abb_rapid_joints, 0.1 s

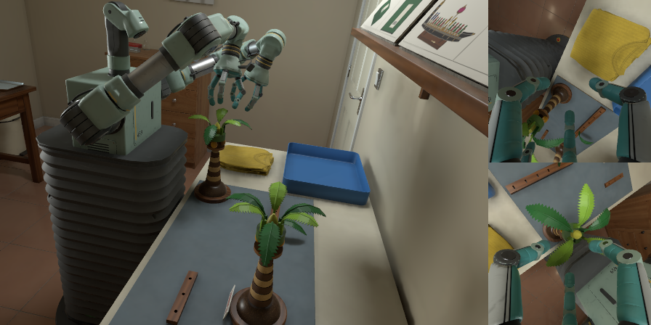R joints 133 -16 -96 74 -104 144 -2, 336 94 330, 0 -43 -90, -86 -47 22, 69, tips 0 -43 147, 37 21 147, -37 21 147. L joints 115 49 -89 100 -109 147 59, 383 257 289, -32 -9 -94, 49 83 -25, 70, tips 0 43 146, 37 -21 147, -37 -21 146. Torso joints 310. Base. Camera 571 -990 648, -12 89 -43, 98 18 10
T_ROB_R: MoveAbsJ [133.0,-16.4,-95.5,74.3,-104.0,144.0,-1.5], vmax, fine, tool0;
T_ROB_R: g_MoveTo 68.8;
T_ROB_R: Set_thumb [0.0,-42.6,146.7];
T_ROB_R: Set_index [36.6,21.2,146.7];
T_ROB_R: Set_middle [-36.7,21.3,146.8];
T_ROB_L: MoveAbsJ [115.0,49.3,-88.8,100.4,-109.1,146.6,59.4], vmax, fine, tool0;
T_ROB_L: g_MoveTo 69.6;
T_ROB_L: Set_thumb [0.0,42.7,146.4];
T_ROB_L: Set_index [37.3,-21.3,146.6];
T_ROB_L: Set_middle [-37.1,-21.3,146.4];
Set_torso [310.3];
Set_base [0.0,0.0,0.0];

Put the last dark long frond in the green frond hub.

T_ROB_R: MoveAbsJ [136.8,-16.0,-98.0,69.9,-105.3,148.4,-10.7], vmax, fine, tool0;
T_ROB_R: g_MoveTo 70.6;
T_ROB_R: Set_thumb [0.0,-43.3,146.7];
T_ROB_R: Set_index [37.6,21.6,146.8];
T_ROB_R: Set_middle [-37.6,21.7,146.9];
T_ROB_L: MoveAbsJ [115.0,49.3,-88.7,100.5,-109.1,146.6,59.5], vmax, fine, tool0;
T_ROB_L: g_MoveTo 70.1;
T_ROB_L: Set_thumb [0.0,42.6,146.4];
T_ROB_L: Set_index [37.6,-21.5,146.6];
T_ROB_L: Set_middle [-37.7,-21.7,146.4];
